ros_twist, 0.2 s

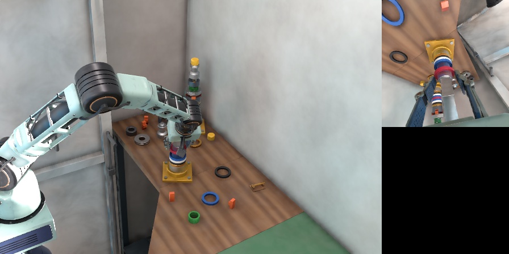R 578 55 132, 20 54 -82, -94 34 -1, 56. Base. Camera -78 -1026 1092, 45 69 -57, 85 -52 4

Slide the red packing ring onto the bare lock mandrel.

twist: {linear: {x: 0.000, y: 0.001, z: -0.079}, angular: {x: 0.00, y: 0.00, z: 0.00}}
gripper: {position: 0.044}
cmd_vel: {linear: {x: 0.000, y: 0.000}, angular: {z: 0.00}}
